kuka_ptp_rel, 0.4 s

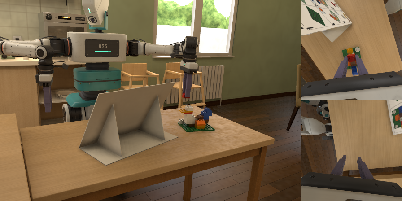R joints 97 78 -99 126 -90 88 -30, 350 -333 118, 0 0 -100, 97 -22 0, 46. L joints 89 44 -77 74 -93 102 -77, 552 311 183, -1 -1 -100, -96 29 0, 30. Torso joints 275. Base. Camera 1598 -479 482, -84 47 -26, 48 88 4

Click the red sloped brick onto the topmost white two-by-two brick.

L: PTP_REL {A1 -2.80, A2 0.10, A3 -0.87, A4 -3.14, A5 -1.59, A6 -3.55, A7 -0.58}
L: GRIP(0.0)
